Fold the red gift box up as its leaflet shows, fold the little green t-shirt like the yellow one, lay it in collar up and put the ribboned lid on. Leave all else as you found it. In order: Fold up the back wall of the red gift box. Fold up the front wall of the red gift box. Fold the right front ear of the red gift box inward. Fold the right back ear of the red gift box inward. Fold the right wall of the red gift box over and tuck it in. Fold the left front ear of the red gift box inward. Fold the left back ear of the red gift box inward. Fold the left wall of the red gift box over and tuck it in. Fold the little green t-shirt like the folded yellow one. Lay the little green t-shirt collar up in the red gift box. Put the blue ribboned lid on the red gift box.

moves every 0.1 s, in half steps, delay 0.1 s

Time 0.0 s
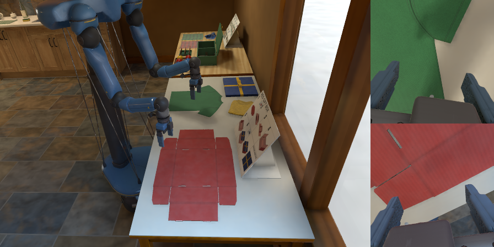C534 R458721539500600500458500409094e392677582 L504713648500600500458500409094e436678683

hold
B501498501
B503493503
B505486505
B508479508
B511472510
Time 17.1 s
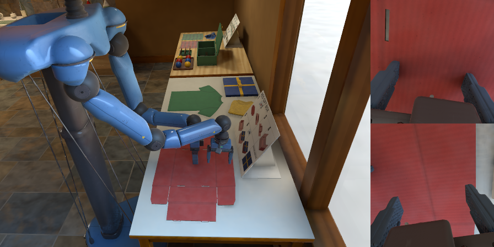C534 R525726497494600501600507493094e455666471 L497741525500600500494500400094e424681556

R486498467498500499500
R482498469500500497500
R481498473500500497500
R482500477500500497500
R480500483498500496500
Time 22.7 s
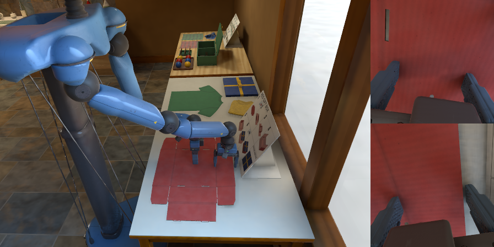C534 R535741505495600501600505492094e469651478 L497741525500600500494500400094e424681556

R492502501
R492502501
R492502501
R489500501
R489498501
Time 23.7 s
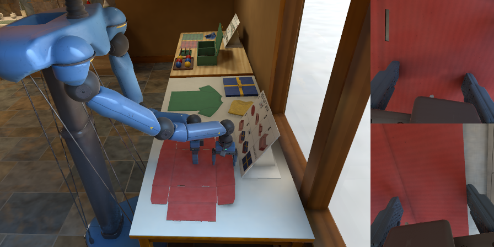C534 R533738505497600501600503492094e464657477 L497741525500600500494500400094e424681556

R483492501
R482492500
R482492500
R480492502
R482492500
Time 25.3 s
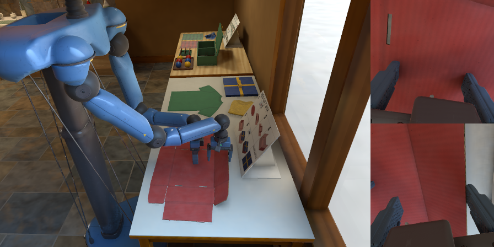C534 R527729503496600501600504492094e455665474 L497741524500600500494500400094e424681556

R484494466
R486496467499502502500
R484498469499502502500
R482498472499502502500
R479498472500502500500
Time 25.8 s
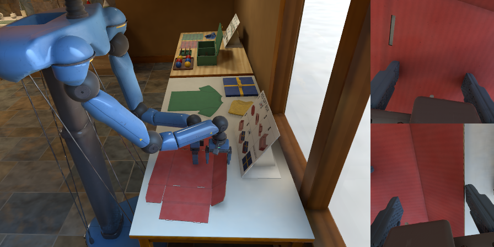C534 R524727496497600501599503490094e450669470 L497741524500600500494500400094e424681556

R479500472498502499500
R476500472498502499500
R479498475
R480498480498500499500
R480498486
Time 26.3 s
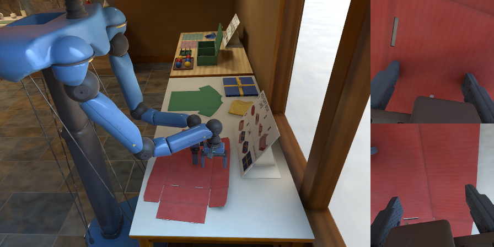C534 R518726489499600501599501489094e443673465 L498741524500600500494500400094e424681556

R479500490
R478502495
R478502498
R478500498
R477500499
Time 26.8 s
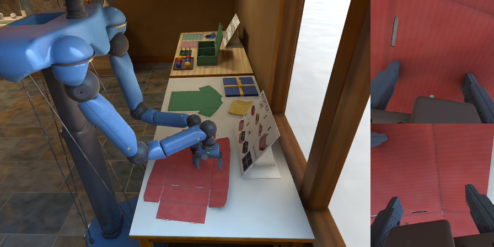C534 R512725486500600500599500489094e436676463 L498741524500600500494500400094e424681556

R479502500
R480502502
R480502502
R482502500
R483502501
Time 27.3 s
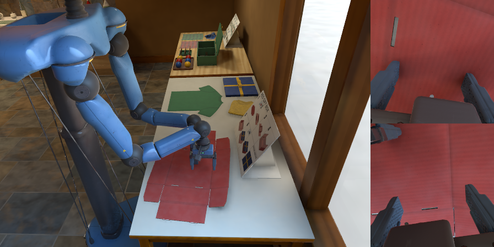C534 R505725486500600500599500489094e430678462 L498741524500600500494500400094e424681556

R483502501
R486502501
R493502502
R499502502
hold
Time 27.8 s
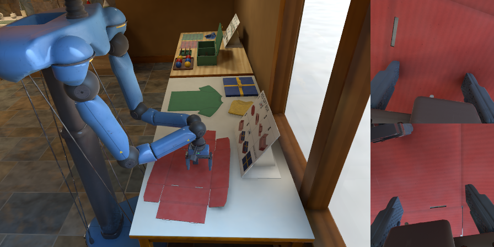C534 R501725486500600500599500489094e427680461 L498741524500600500494500400094e424681556

hold
R514498499
R525494498
R530492499
R528490500
R527490499
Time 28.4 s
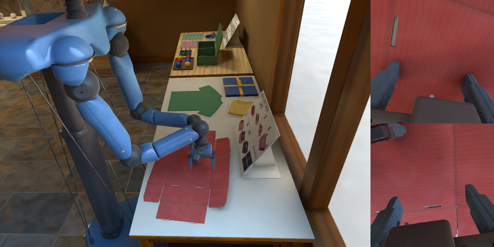C534 R505724486500600500599500489094e430678462 L498741524500600500494500400094e424681556

R528492498
R528492498
R527492499
R518496500
hold
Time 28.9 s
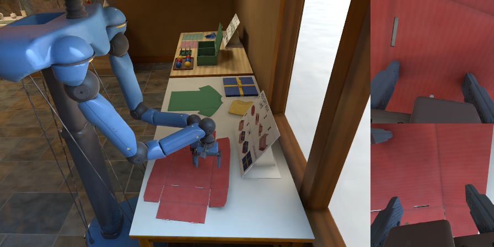C534 R512721486500600500599500489094e437676463 L498741524500600500494500400094e424681556

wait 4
R502502501
hold
R502500501
hold
hold
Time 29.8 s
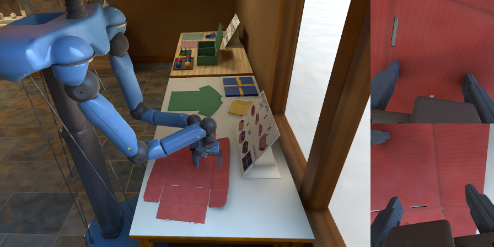C534 R512721486500600500599500489094e437676463 L498741524500600500494500400094e424681556

R523508501500504503500
R544514503501506508500
R551516504502506510500
R548516501502506510500
R541516501501504508500
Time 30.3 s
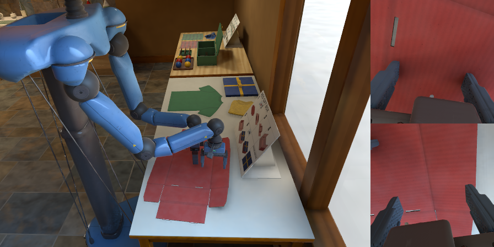C534 R519723486495600501599505486094e446672465 L498741524500600500494500400094e424681556

R533516501500504506500
R523518504500502506500
R516520503500502506500
R509522502502500504500
R503524500502500504500
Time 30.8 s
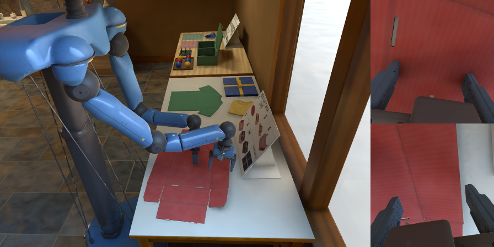C534 R527728487488599502598512482094e457665467 L498741524500600500494500400094e424681556

R500526500500500506500
R500528500
R500526500500500503500
R499524502502500504500
R499518502
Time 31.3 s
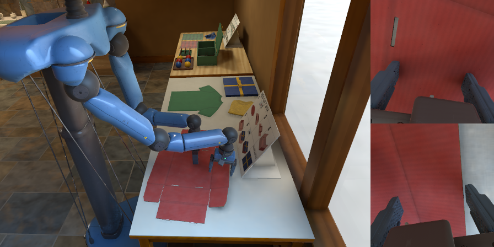C534 R527735487484599503597516483094e460663467 L498741524500600500494500400094e424681556

R500512500
R499506502
R496502502
R493502502
R492502501
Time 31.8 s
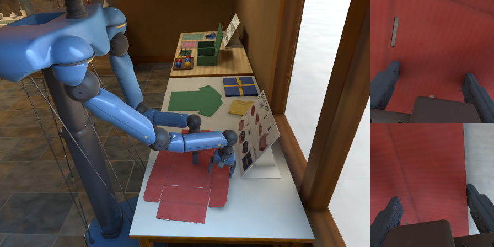C534 R526738487483599503597517483094e460663467 L498741524500600500494500400094e424681556

R490500502
R490498502
R489494504
R487490503
R487490503
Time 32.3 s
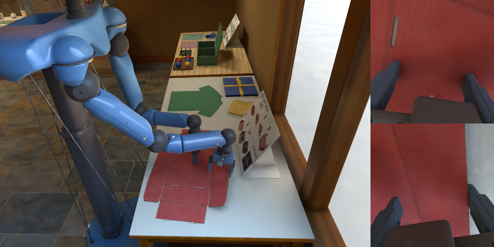C534 R525736487485599503597516483094e458665467 L497741524500600500493500400094e424681556

R487490503
R485488503
R485488503
R483488504
R482488503
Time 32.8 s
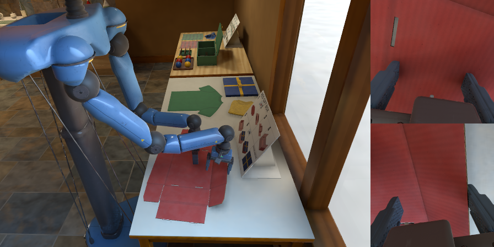C534 R523732488485599503597516483094e455667466 L497741524500600500493500400094e424681556

R481488505
R481490505
R479490503
R478490505
R478490505
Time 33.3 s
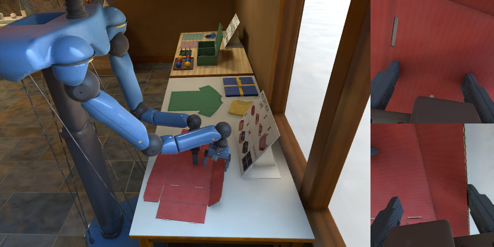C534 R519727488485599503597515483094e451669466 L497741524500600500493500400094e424681556

R478492505
R478494505
R478494505
R476494504
R478496505
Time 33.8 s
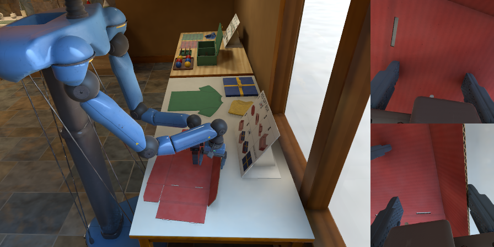C534 R515724489485599503597516483094e447671466 L497741524500600500493500400094e424681556

R485498503
R493502502
hold
hold
R493502502500500500500
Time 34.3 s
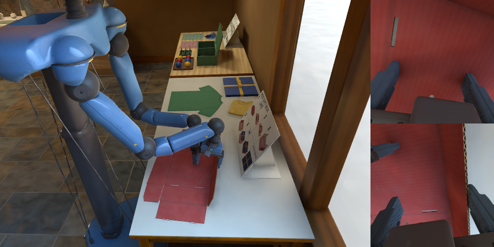C534 R512723490484599503597516483094e445672466 L497741524500600500493500400094e424681556

R486500504500500497500
R482500503498500496500
R482502503498500493500
R482502503498500493500
R481502505500500494500
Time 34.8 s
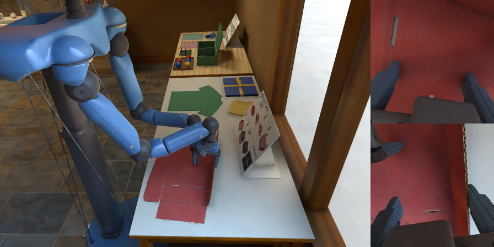C534 R508722490490599502598511482094e440675465 L497741524500600500493500400094e424681556

R481504505498500493500
R479506506496500492500
R478508505498500493500
R478508505500500494500
R481508505500500497500
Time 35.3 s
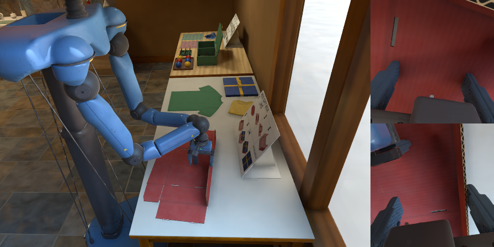C534 R503723491498600501598502482094e431678464 L497741524500600500493500400094e424681556

R481508505
R483508504500500500500
R486510504
R486510504
R487508503
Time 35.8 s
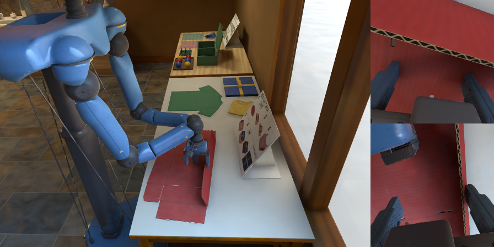C534 R498724492501600500598499482094e426680462 L497741524500600500493500400094e424681556

R493506502
hold
hold
R508500499
R521494497
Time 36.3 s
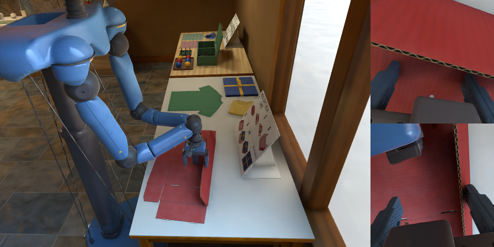C534 R497725492501600500598500482094e425680462 L497741524500600500493500400094e424681556

R527490496
R524490496
R524488496500500500500
R527488496
R527488496
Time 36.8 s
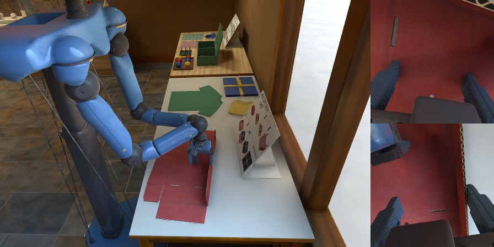C534 R504722491500600500598500482094e430678463 L497741524500600500493500400094e424681556

R527488496
R525488495
R524488496
R517494499
hold
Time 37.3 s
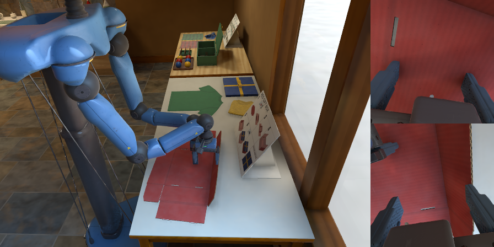C534 R510719490500600500598500482094e436676464 L497741524500600500493500400094e424681556

hold
hold
hold
R503500497 L499508502
R502498494 L499500502
R501496493 L499496502
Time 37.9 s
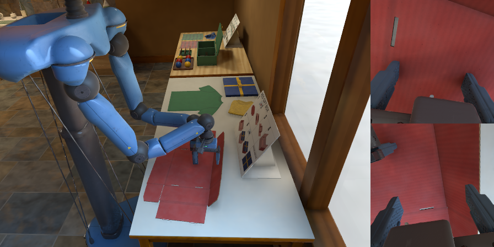C534 R510719489500600500598500482094e436676464 L497741524500600500493500400094e424681556

R498494493 L499492502
R498496493 L494492500500502500500
R498496493 L490496499500508500500
R498498493 L488500498500512500500
R501500493 L486500498500514500500
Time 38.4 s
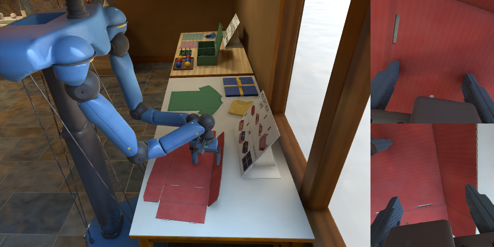C534 R511718488500600500598500482094e436676464 L496740525500600500491500400094e423682557

R501500493 L487500500500512500500
R501498493 L490500499500508500500
R501498493 L496502499
R501500493 L497506500
R501500493 L500508500
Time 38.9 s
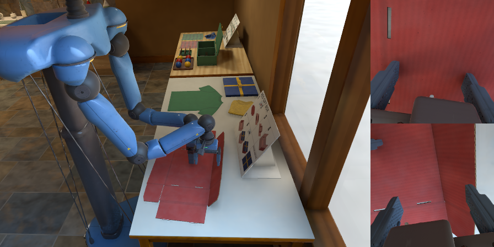C534 R511717486500600500598500482094e436676463 L494740524500600500482500402094e421682557

R501500493 L500510500
R501500493 L500508500
R501500493 L500510500
R502500491
R501500490 L498510499
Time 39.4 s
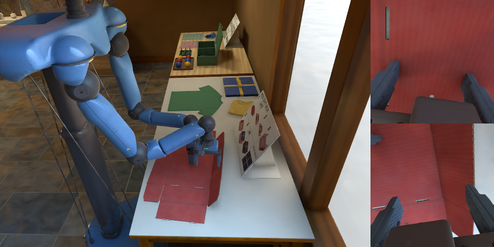C534 R511717484500600500598500482094e436676463 L494741524500600500482500402094e421682557

R501500490 L495510496
R501500490 L492510491
R500500487 L486510486500498500500
R500500487500498500500 L480510480500496500500
R499500489 L475510477500494500500
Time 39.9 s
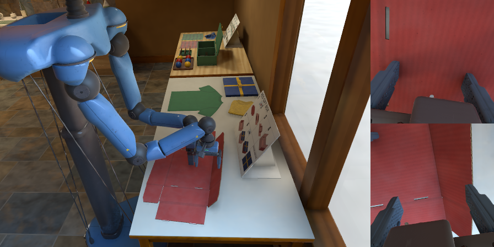C534 R511717481500600500598500482094e435677462 L493741523500600500483500402094e421682557

R497500487500498500500 L475510474502494501500
R499500486500498500500 L477510475502494501500
R502500486500498500500 L477510478
R502500486500498500500 L477510481500496500500
R499500486500496500500 L480510480
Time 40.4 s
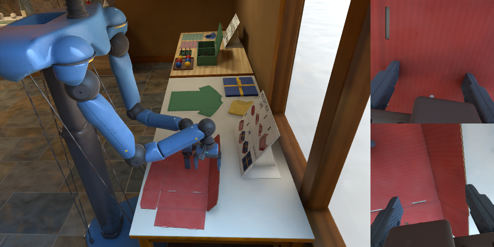C534 R511717477500600500599500484094e435677460 L487741516501600500487500401094e419682557

R497500485 L480510480502496501500
R499500483500496500500 L478510479500496503500
R499500483 L478510479502496501500
R499502483500496500500 L480510480500496500500
R500502482500496500500 L481510482
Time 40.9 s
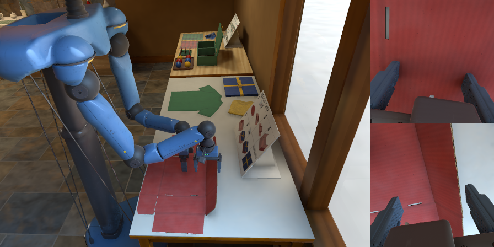C534 R510717473500600500599500487094e434678459 L483741511500600500491500400094e418682557

R498500480500496500500 L481510482502498501500
R497500482499496502500 L483510483502496501500
R497502482499496502500 L485510487
R498502480500496500500 L488510493
R498500480500494500500 L491510495
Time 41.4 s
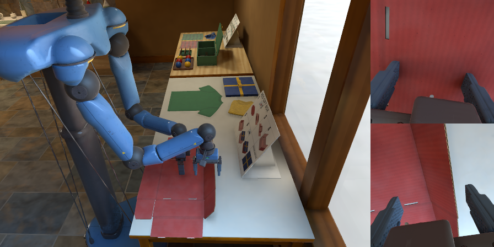C534 R509717468500600500600500491094e433678458 L479741506500600500494500400094e417682557

R499500489 L494512498
hold
L497514500
L497516500
R501500498
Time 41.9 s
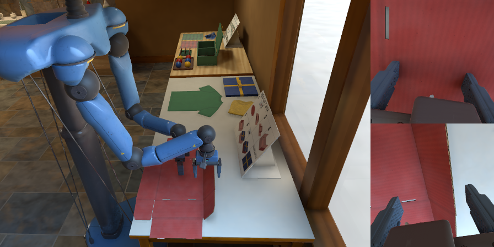C534 R509717466500600500600500494094e432678457 L478741506500600500494500400094e417682557

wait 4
R503498497
hold
R501500498
hold
hold
R500518500
